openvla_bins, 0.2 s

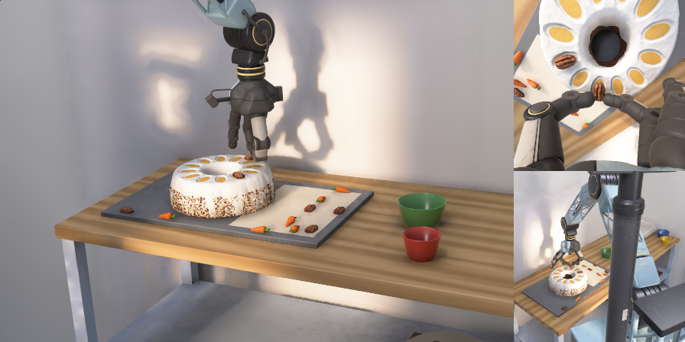R -1 -31 1872, 5 94 32, -22 -30 93, 13, tips 0 -20 158, 30 111 167, 0 16 160, -30 111 167. Base. Camera 669, -6 -95 -32

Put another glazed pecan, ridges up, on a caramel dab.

129 135 130 127 137 131 0 128 128 129 128 127 129 128 128 128 128 128 128 128 128 128
